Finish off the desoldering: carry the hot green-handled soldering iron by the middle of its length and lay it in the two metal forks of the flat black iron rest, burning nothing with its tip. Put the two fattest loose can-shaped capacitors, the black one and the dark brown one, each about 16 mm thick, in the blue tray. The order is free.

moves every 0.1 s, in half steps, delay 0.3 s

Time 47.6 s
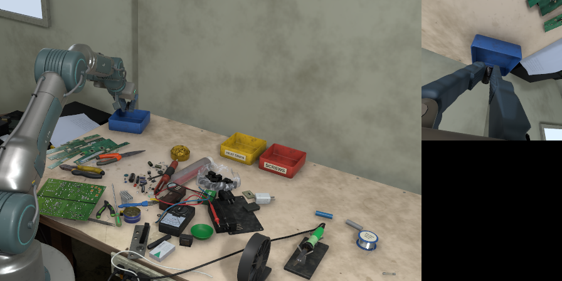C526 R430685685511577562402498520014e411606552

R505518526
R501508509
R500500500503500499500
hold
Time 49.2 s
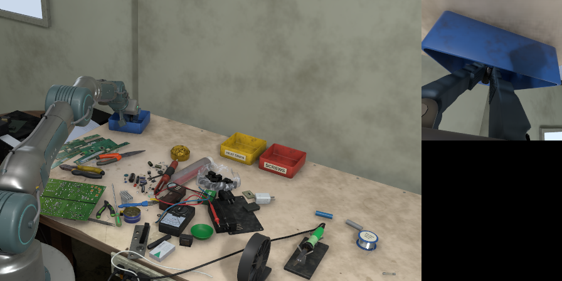C526 R431705701513569571402500518014e411634564

hold
hold
hold
hold
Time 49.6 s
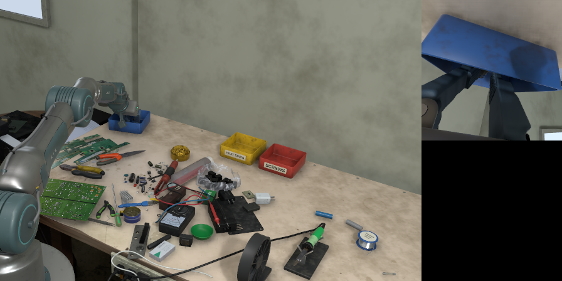C526 R431705701513570571402500518021e411635564

hold
R498496495
hold
hold
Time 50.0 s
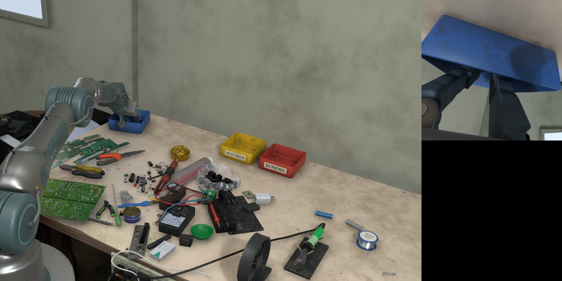C526 R431705701513570571402500518021e411635564

hold
R500486496
R499472491
R499446487
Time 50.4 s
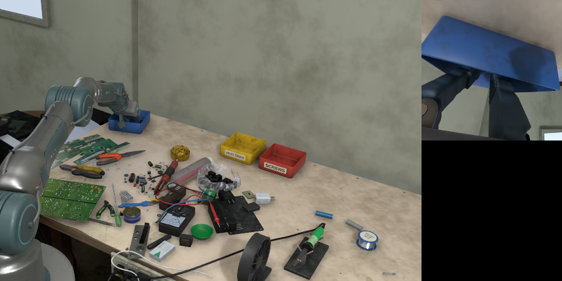C526 R431705701513570571402500518021e411635564

R498428478498502499503
R504422455496514500500
R510430427490526503506
R519452405485536505500
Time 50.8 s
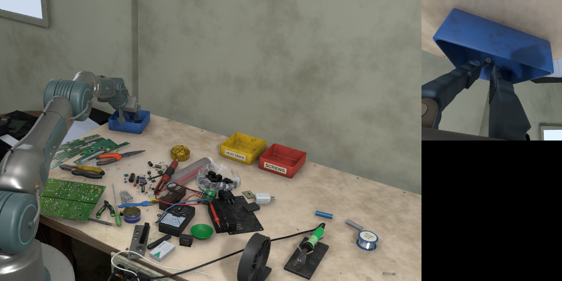C526 R431699700513569571402500518021e411630563

R524476391483544506505
R526492386480550507500
R526492384482552508504
R526492384481552510500
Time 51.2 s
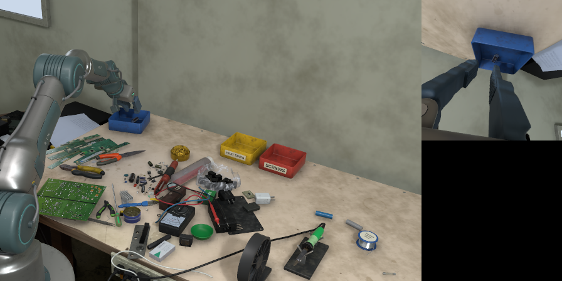C526 R434687684524575562407499537031e408611555

R525494383482550513504
R525494383484550513500
R523494382486552514503
R523496382485552516500
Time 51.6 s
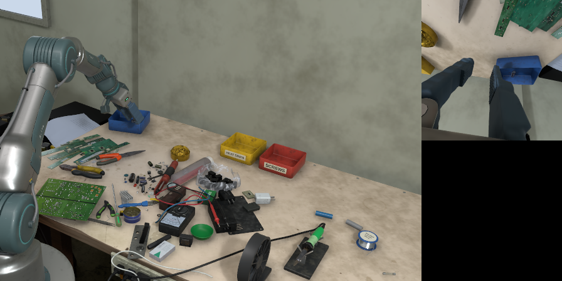C526 R439686661537583542426499567040e406597547

R522498384487550517503
R522506384489548517500
R519514386492546516500
R518526389494544517500
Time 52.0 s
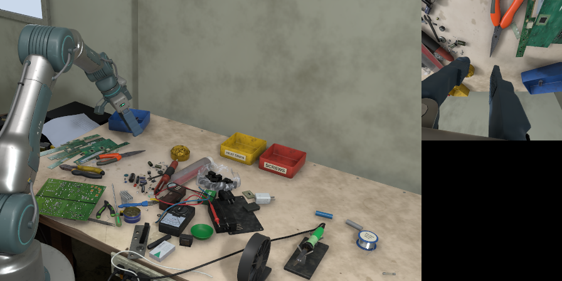C526 R444685637538590521454499589046e407588539

R519534394494540515500
R517542408496534511500
R513548426498526510500
R505548453498516506500
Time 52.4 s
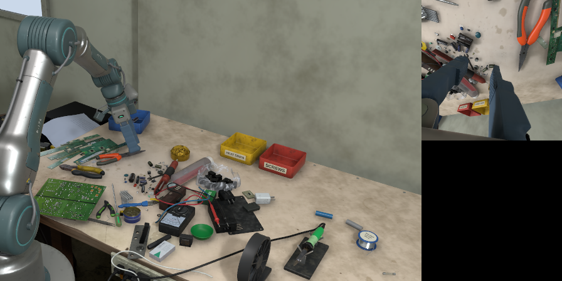C526 R448689615531595506485499599046e411581531

R503538475
R499524491499502502500
R500510496
R499500497500500500500
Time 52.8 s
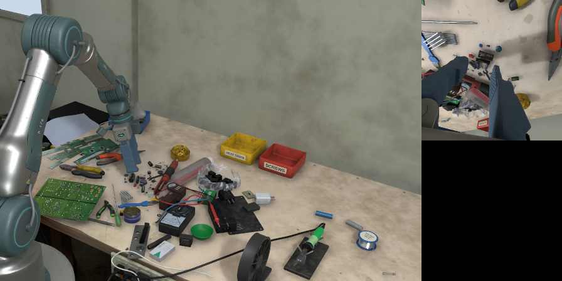C526 R451699602526596500501500600046e414579528

hold
hold
hold
hold
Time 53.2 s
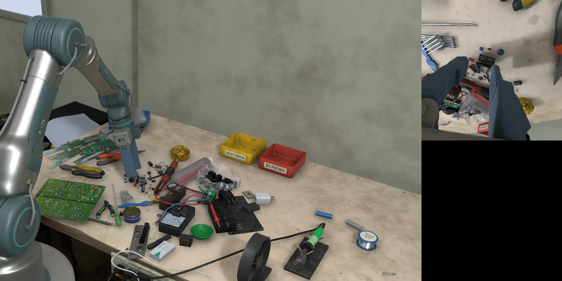C526 R451702601526597500501500600046e415580529

hold
R500496500
hold
hold
